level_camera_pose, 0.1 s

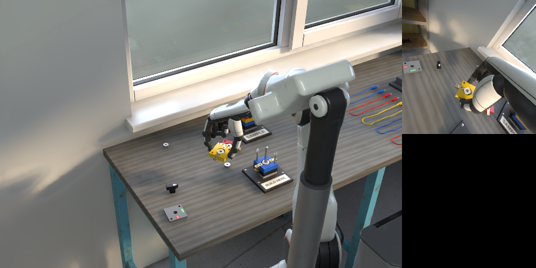R 65 1030 1333, -11 98 -15, -88 -2 47, 34, tips 22 28 177, 21 101 178, 9 64 90, -14 60 80, -31 60 72. Base. Camera 1128, 0 59 81, 100 0 0
R516758583489598485412498547034t500500500i500500500m500500500r500500500l500500500 B500500500

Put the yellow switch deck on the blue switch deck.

R527749583488598486420499560019t501516497i503485497l501500500
